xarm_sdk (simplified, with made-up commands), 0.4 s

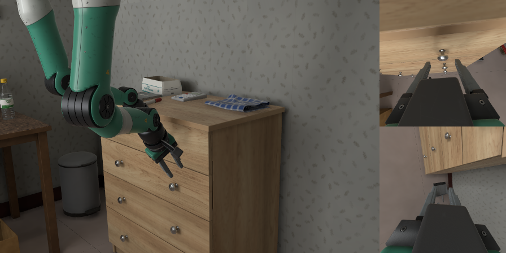R 264 -82 80, 59 25 -77, 81 -18 56, 30. L 446 200 80, 64 0 -77, 0 -100 0, 64. Base. Camera -458 -966 500, 64 72 -25, 74 -67 -2
right.set_servo_cartesian([263.6, -81.8, 80.3, 144.1, -18.0, 89.8])
right.set_gripper_position(322)
left.set_servo_cartesian([446.2, 199.8, 80.0, -179.8, -39.8, -0.4])
left.set_gripper_position(679)
base.move(0.0, 0.0, 0.0)

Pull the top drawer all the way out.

right.set_servo_cartesian([263.4, -81.8, 80.4, 144.1, -18.1, 89.8])
left.set_servo_cartesian([481.8, 200.0, 45.9, -180.1, -39.7, 0.1])
